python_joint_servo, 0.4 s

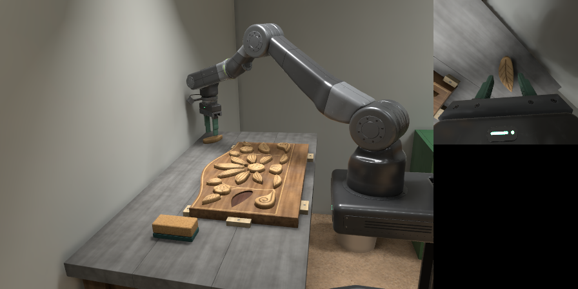R joints 28 65 40 0 75 -75, 654 -385 848, 0 1 -100, 74 -68 0, 53. Torso joints 412. Base. Camera 213 954 1259, 29 -90 -32, -96 -28 -7
arm.servo_j([0.485, 1.141, 0.698, 0.005, 1.303, -1.312])
arm.gripper.move(0.053)
torso.move(0.412)
base.move(0.000, 0.000, 0.000)

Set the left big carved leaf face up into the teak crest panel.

arm.servo_j([0.482, 1.176, 0.709, -0.003, 1.256, -1.299])
